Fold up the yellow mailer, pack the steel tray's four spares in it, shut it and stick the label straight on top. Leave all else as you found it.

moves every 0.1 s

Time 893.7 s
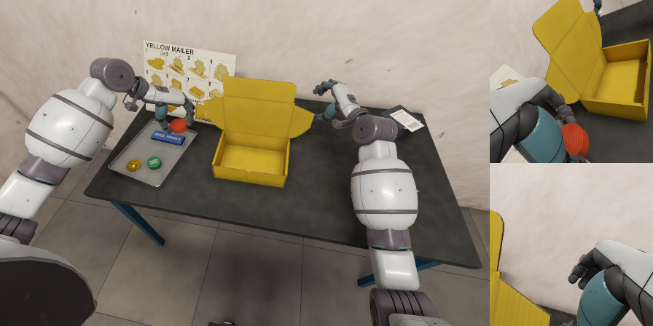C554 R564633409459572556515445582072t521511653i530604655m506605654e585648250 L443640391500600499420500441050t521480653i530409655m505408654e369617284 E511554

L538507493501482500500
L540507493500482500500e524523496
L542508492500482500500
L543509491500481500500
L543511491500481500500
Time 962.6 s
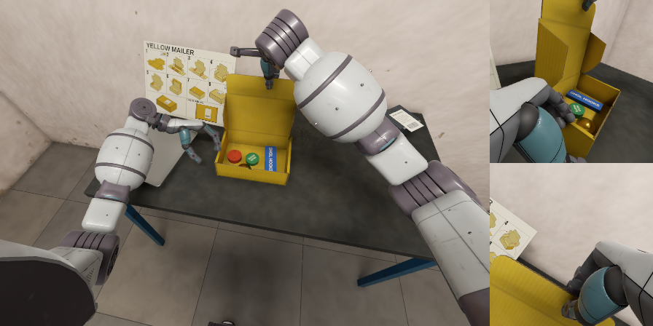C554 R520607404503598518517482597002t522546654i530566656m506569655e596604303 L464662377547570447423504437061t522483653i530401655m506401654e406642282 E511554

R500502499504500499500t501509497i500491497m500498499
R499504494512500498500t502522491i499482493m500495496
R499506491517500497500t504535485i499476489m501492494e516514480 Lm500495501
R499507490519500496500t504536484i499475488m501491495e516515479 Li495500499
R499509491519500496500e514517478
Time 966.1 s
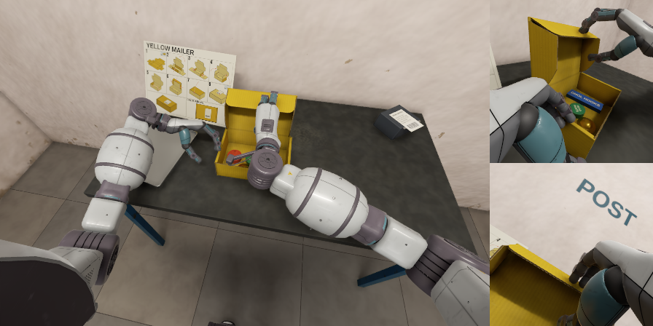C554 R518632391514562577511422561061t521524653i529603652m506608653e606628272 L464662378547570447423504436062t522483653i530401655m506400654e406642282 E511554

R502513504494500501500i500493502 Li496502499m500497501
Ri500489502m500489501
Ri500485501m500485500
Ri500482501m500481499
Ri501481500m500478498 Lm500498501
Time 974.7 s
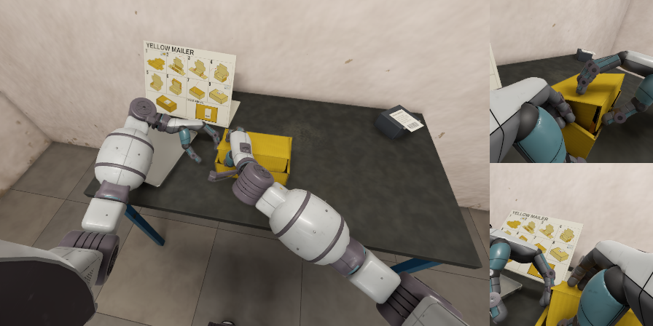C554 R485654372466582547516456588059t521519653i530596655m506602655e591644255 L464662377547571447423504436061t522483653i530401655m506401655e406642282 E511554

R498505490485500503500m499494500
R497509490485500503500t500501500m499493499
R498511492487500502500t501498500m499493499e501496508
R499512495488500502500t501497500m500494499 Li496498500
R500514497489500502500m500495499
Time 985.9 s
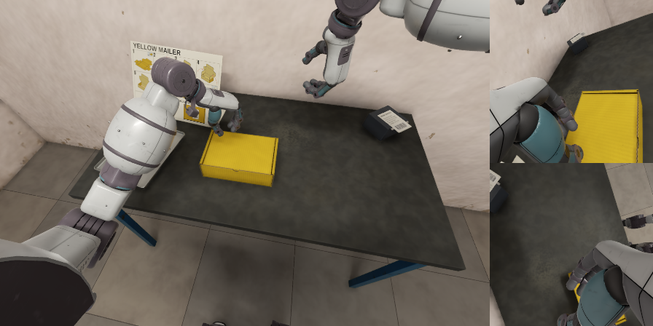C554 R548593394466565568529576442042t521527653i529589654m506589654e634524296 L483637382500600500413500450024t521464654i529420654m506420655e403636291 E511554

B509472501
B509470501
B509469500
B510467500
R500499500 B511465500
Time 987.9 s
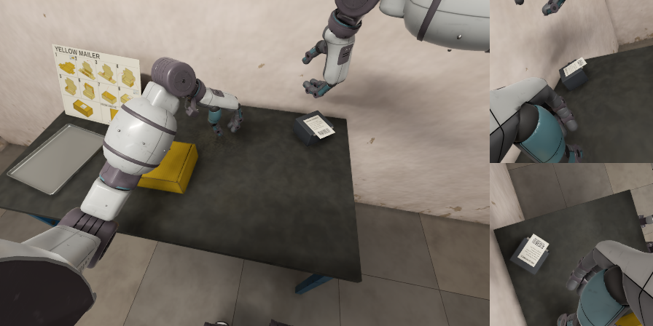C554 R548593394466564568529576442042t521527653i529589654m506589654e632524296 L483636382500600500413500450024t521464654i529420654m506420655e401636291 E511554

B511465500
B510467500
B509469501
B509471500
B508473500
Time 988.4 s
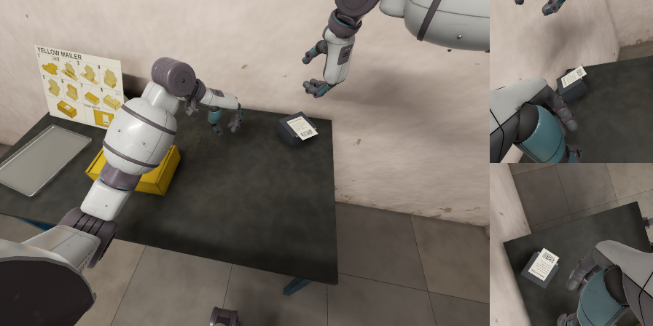C554 R548593394466564568529576442042t521527653i529589654m506589654e632524296 L483636382500600500413500450024t521464654i529420654m506420655e402636291 E511554

B507475500
B507477501
B506479500
B505482500
B505485500
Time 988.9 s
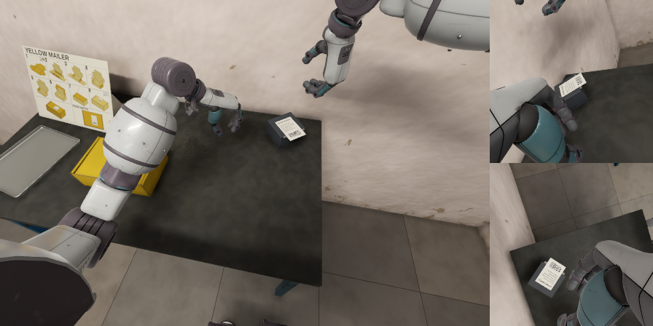C554 R547593394465564568529576442042t521527653i529589654m506589654e633524296 L483636382500600500413500450024t521464654i529420654m506420655e402636291 E511554

B504488500
B503490500
B502493500
B501496500
hold
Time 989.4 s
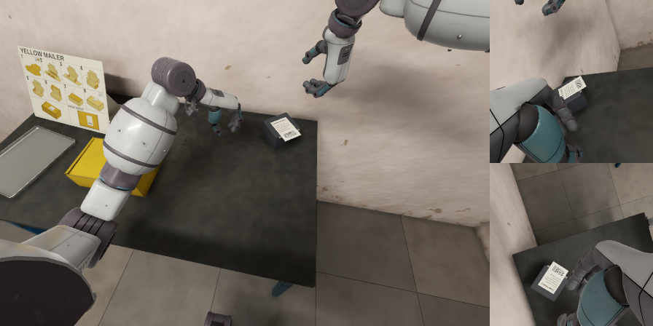C554 R547593394465564568529576442042t521527653i529589654m506589654e633524296 L483636382500600500413500450024t521464654i529420654m506420655e403636291 E511554

hold
hold
hold
hold
R504520498
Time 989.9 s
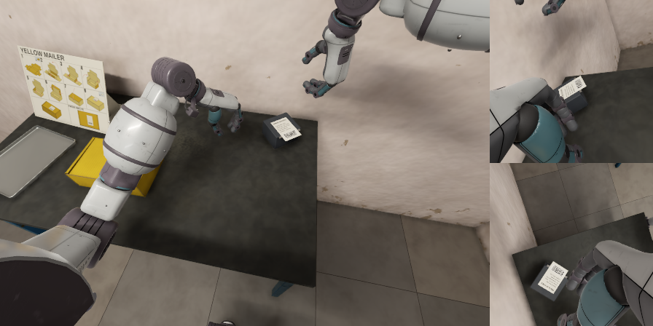C554 R548593394466564568529577443042t521527653i529589654m506589654e634524296 L483636382500600500413500450024t521464654i529420654m506420655e403636291 E511554

R506540495
R508552493e506523498
R508549494e505520497
R507548494500501500500e503521497
R506548494e502523498
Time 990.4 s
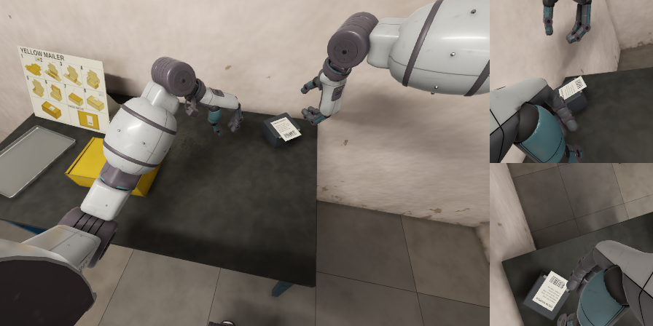C554 R551619391466564568528576442042t521527653i529589654m506589654e636536296 L483636382500600500413500450024t521464654i529420654m506420655e403636291 E511554

R505548495e501523500
R504549496e500523501
R503545497e498521501
R502543498e496521502
R501545498e495522503
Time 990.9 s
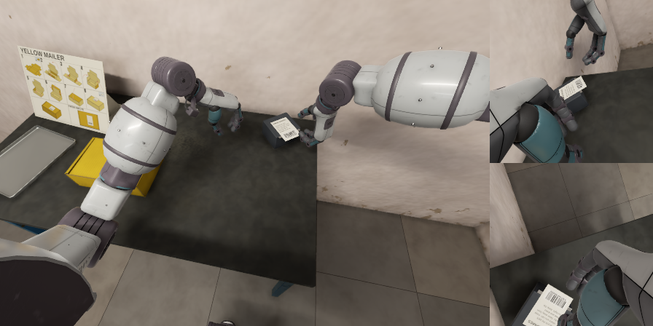C554 R553644390466565568529576442042t521527653i529589654m506589654e635547296 L483636382500600500413500450024t521464654i529420654m506420655e403636291 E511554

R500543497e495522503
R500525499
R500508500
hold
hold
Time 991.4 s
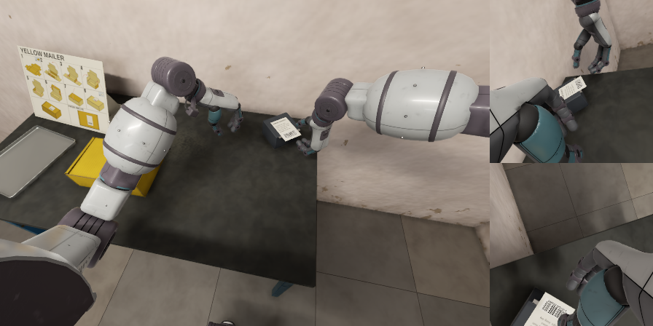C554 R553653389466565568529576442042t521527653i529589654m506589654e634553297 L483636382500600500413500450024t521464654i529420654m506420655e403636291 E511554

R500501499
hold
R500506502
R498517504
R496526506
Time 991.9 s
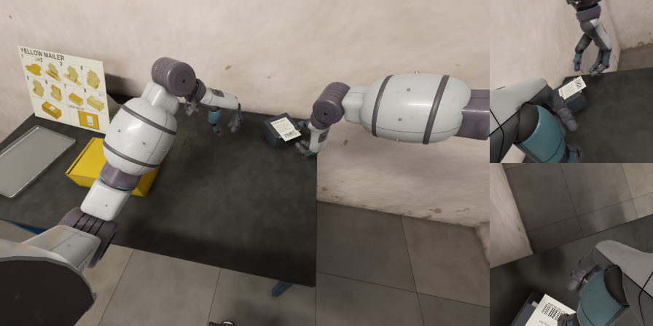C554 R553658390466565568529576442042t521527653i529589654m506589654e633555298 L483637382500600500413500450024t521464654i529420654m506420655e403636291 E511554

R496529507
R495524510
R493516513
R491508517
R490503518e484501513
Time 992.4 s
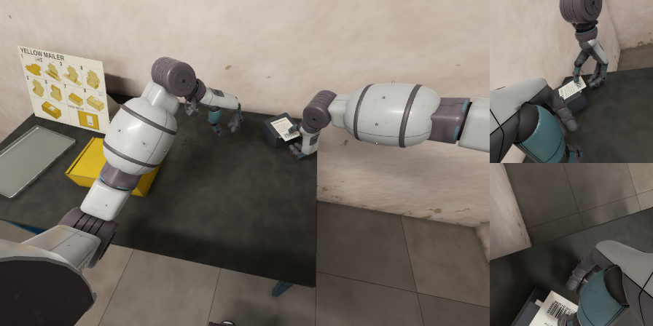C554 R550667396466565568529576442042t521527653i529589654m506589654e626562302 L483636382500600500413500450024t521464654i529420654m506420655e403636291 E511554

R492501514
R496500507
hold
R501499500
hold
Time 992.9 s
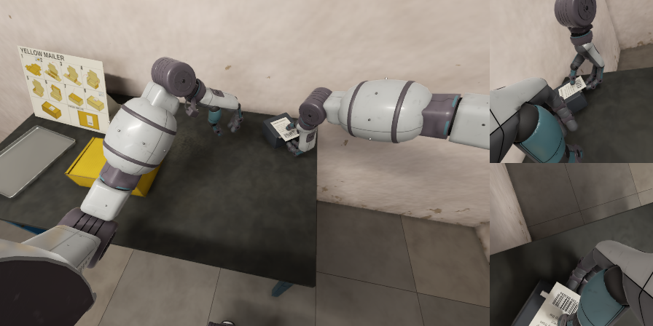C554 R548667400466565568529576442042t521527653i529589654m506589654e623562305 L483636382500600500413500450024t521464654i529420654m506420655e403636291 E511554

hold
R500499500t500501500i500499500m500499500
R500498500t500504500i500496500m500496500
R500497500
R500496500t500504500i500496500m500496500
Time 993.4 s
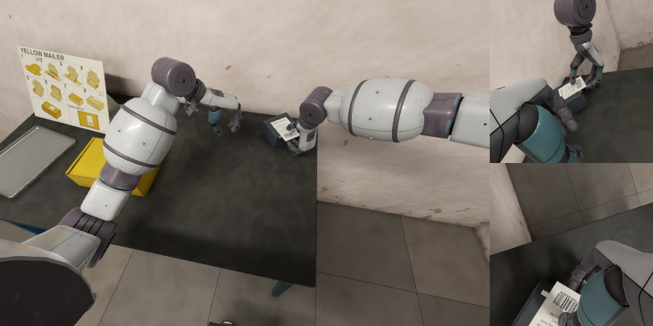C554 R548666400466565568529576442035t522530653i529586654m506586654e623561305 L483636382500600500413500450024t521464654i529420654m506420655e403636291 E511554

R500496500t500503500i500496500m500496500
R500497500t500503500i500496500m500496500
R500498500t500503500i500496500m500496500
R500498500t500503500i500496500m500496500
R500496500t500503500i500496500m500496500
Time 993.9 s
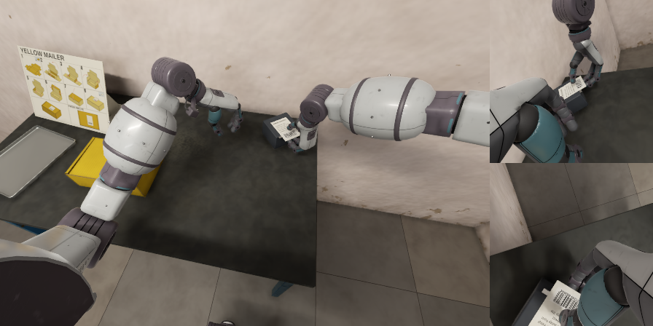C554 R548664400466565568529576442025t522534653i529580654m506580654e623561305 L483637382500600500413500450024t521464654i529420654m506420655e403636291 E511554

R499496499t499504500i500496500m500496500
R500496500i500496500m500495500
R500498500t500504500i500496500m500495500
Rt500504500i500496500m500495500
Rt500504500i500495500m500495500
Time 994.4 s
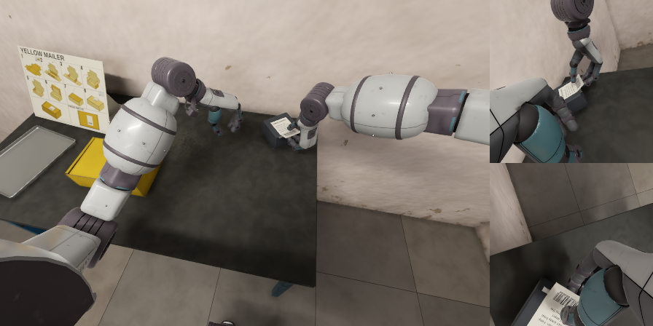C554 R548663400466565568529576442013t521540653i529574655m506573654e624560305 L483636382500600500413500450024t521464654i529420654m506420655e403636291 E511554

Rt500504500i500495500m500495500
Rt500504500i500495500m500495500
Rt500504500i500495500m500495500
Rt500504500i500495500m500496500
Rt500504500i500496500m500497500
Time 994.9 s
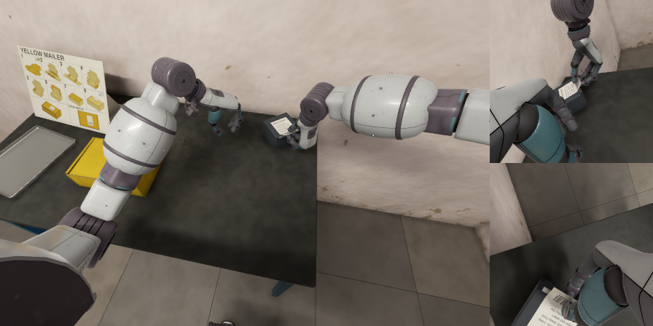C554 R548663400466565568529576442000t522545653i529566655m506565655e624560305 L483636382500600500413500450024t521464654i529420654m506420655e403636291 E511554

Rt500504500
R500498500t500504500
R499491503t500502499i500497499
R497482505t500505498i500495498m500498499
R497477507t501508497i500493497m500496498
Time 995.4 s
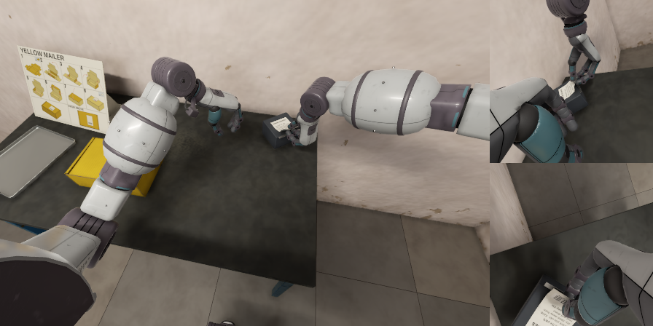C554 R547658401466565568529576442000t522547653i529564655m506564654e624558305 L483636382500600500413500450024t521464654i529420654m506420655e403636291 E511554

R496475508m500497498
R496473508t501508497m500497498e499485504
R496470508e499483504
R496465507e500481502
R497459505e502479500
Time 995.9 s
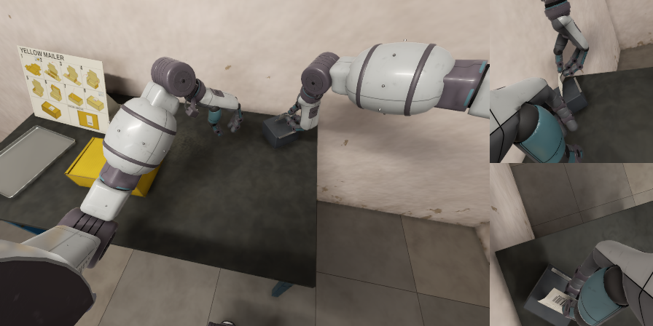C554 R545642405466565569529576442000t522548652i530564654m506564654e623550306 L483636382500600500413500450024t521464654i529420654m506420655e403636291 E511554

R500451501e506475496
R502448495e510473493
R504444493e512471491
R504444493e511472491
R504444493e510472491
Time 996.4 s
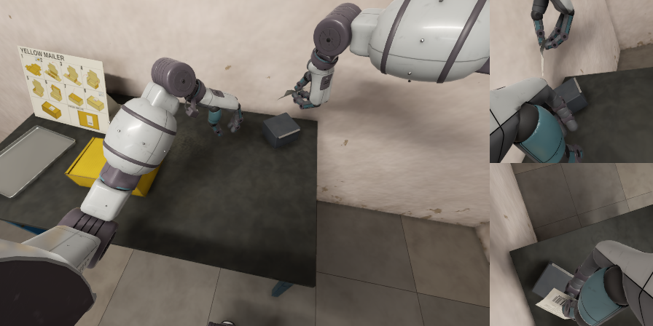C554 R546613402466564569528577442000t522548652i530564654m506564654e628536303 L483636382500600500413500450024t521464654i529420654m506420655e403636291 E511554

R504443493e508472490
R503444493e507474490
R503446494e506475491
R503468495e504485495
R501488499
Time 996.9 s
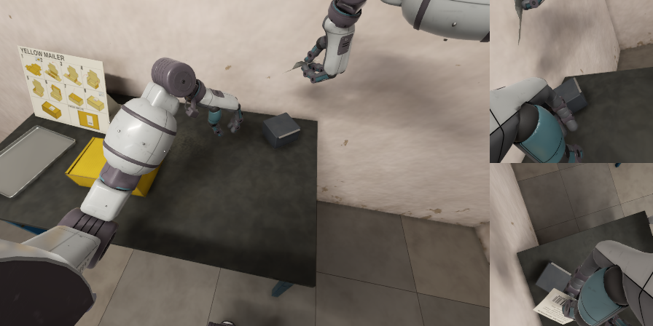C554 R548590399466564569528576442000t522548652i530564654m506564654e632524299 L483637382500600500413500450024t521464654i529420654m506420655e403636291 E511554

hold
hold
hold
hold
B500501500
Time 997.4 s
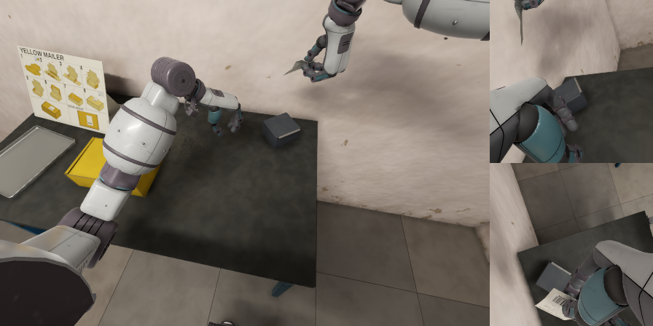C554 R548589399466565568528576442000t522548652i530564654m506564654e631523298 L483636382500600500413500450024t521464654i529420654m506420655e403636291 E511554

B499503500
B498505500
B497508500
B497511500
B496514500
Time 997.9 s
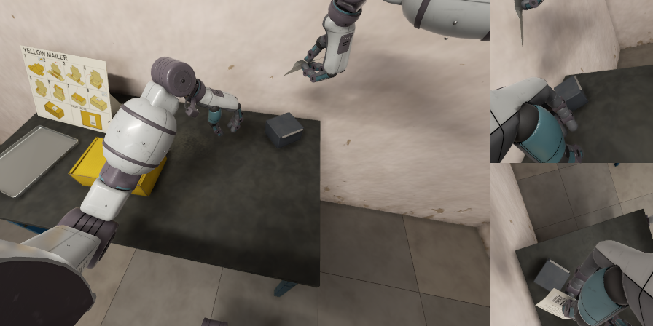C554 R548589399466564568528576442000t522548652i530564654m506564654e632523299 L483636382500600500413500450024t521464654i529420654m506420655e404636291 E511554

B495517500
B494520499
B494522499
B493524500
B492527500
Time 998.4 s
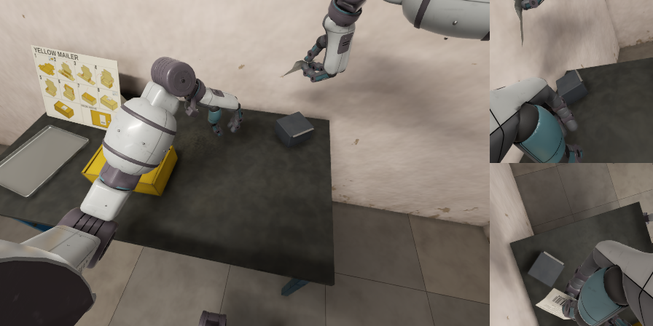C554 R548590399466565568528576442000t522548652i530564654m506564654e633523299 L483636382500600500413500450024t521464654i529420654m506420655e405636291 E511554

B491529500
B491531499
B490532499
B490534499
B489536500
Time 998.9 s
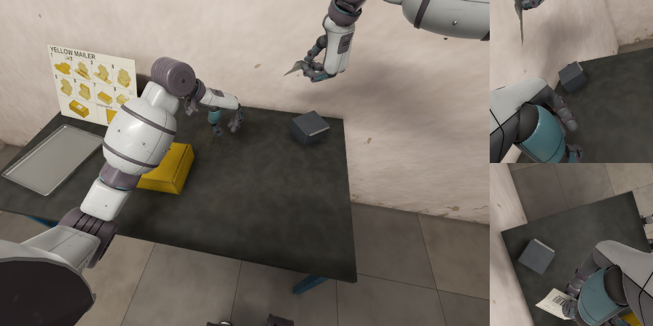C554 R548590399466565568528576442000t522548652i530564654m506564654e633523299 L483636382500600500413500450024t521464654i529420654m506420655e405636291 E511554

B489537500
B489538499
B489539499
Rt500508498 B488540499
B488541500
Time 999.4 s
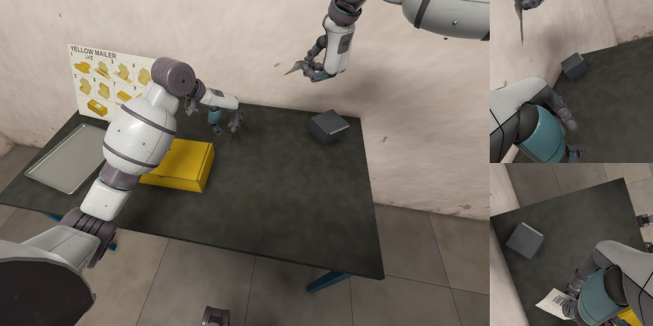C554 R548590399466565568528576442000t522548653i530564654m506564654e634523299 L483636382500600500413500450024t522464654i529420654m506420655e405636291 E511554

B488541500
B488541499
B487541499
B487541499
B488540500
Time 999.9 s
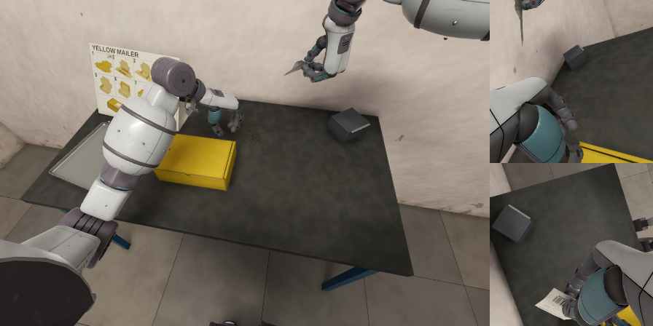C554 R548590399466565568528576442000t522548653i530564654m506564654e634523299 L483636382500600500413500450024t521464654i529420654m506420655e406636291 E511554

B489539499
B489539499
B489538499
B489536500
B489534500
